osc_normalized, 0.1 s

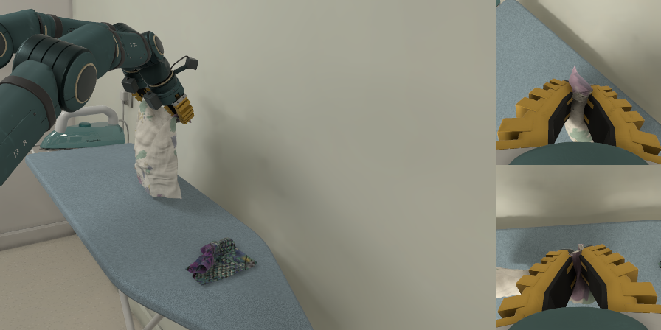R 768 67 1135, 58 -11 -81, -18 -98 0, 0. L 821 257 1136, 56 17 -81, 29 -96 0, 4. Camera -20 -675 1430, 78 52 -35, 59 -80 11

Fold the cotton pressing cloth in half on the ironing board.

[0.000, 0.000, 0.000, 0.000, 0.000, 0.000, 1.00, 0.000, 0.000, 0.000, 0.000, 0.000, 0.000, 0.86]
